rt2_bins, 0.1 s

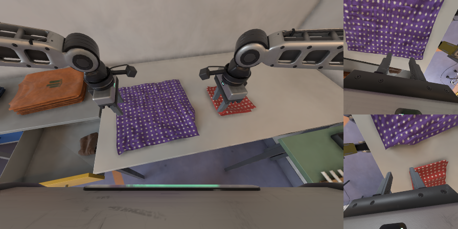R 387 -175 973, 5 0 -100, 99 14 5, 46. L 372 194 972, 5 0 -100, -98 -18 -5, 46. Base. Head 0 57. Camera 110 0 1326, 54 0 -84, 0 -100 0

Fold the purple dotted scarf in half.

0 128 128 128 128 128 128 148 128 128 128 128 128 128 148 133 128 136 128 128
